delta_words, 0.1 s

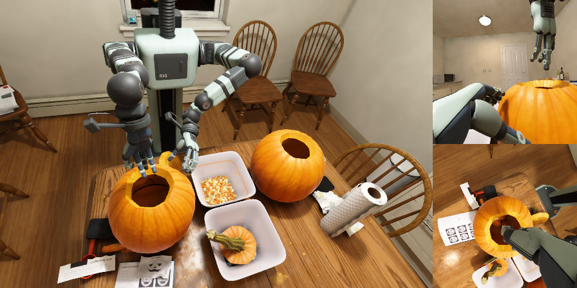R -110 467 305, 42 56 -71, -24 82 51, 23, tips 39 71 69, 18 83 105, 4 129 86, -10 84 102. L -51 608 445, -44 53 -72, -59 43 68, 81, tips 13 10 103, 18 -89 104, 3 -89 105, -11 -90 102. Camera 843, 10 74 67, 99 -13 0

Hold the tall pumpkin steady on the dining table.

R right 3 down 10 near 2 tipaway 1 cw 1t500501500i500500500m500500500r500500500 L up 1 away 1 tipaway 0
